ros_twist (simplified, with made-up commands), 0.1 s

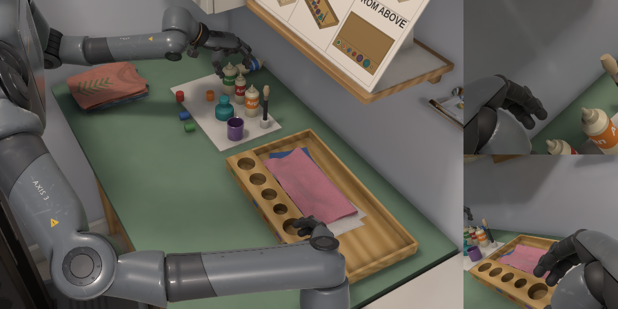R 527 -363 178, -32 70 -64, 87 48 8, 50, tips 16 14 124, 27 80 124, 6 80 125, -16 80 121. L 596 270 139, 24 2 -97, -97 -8 -25, 58, tips 17 -9 124, 27 -84 125, 6 -84 125, -13 -40 66. Camera 260 -930 991, 19 70 -69, 96 -27 -1

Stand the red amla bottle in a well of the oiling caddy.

right_twist: {linear: {x: 0.000, y: 0.000, z: 0.000}, angular: {x: 0.00, y: 0.00, z: 0.00}}
right_gripper: {position: 0.050}
right_thumb: {thumb_x: 0.000, thumb_y: 0.000, thumb_z: 0.000}
right_index: {index_x: 0.000, index_y: 0.000, index_z: 0.000}
right_middle: {middle_x: 0.000, middle_y: 0.000, middle_z: 0.000}
right_ring: {ring_x: 0.000, ring_y: 0.000, ring_z: 0.000}
left_twist: {linear: {x: 0.017, y: 0.014, z: -0.013}, angular: {x: -0.03, y: 0.18, z: -0.01}}
left_gripper: {position: 0.054}
left_thumb: {thumb_x: 0.000, thumb_y: -0.043, thumb_z: 0.000}
left_index: {index_x: -0.002, index_y: 0.041, index_z: 0.000}
left_middle: {middle_x: 0.000, middle_y: 0.043, middle_z: 0.000}
left_ring: {ring_x: 0.000, ring_y: 0.000, ring_z: 0.000}
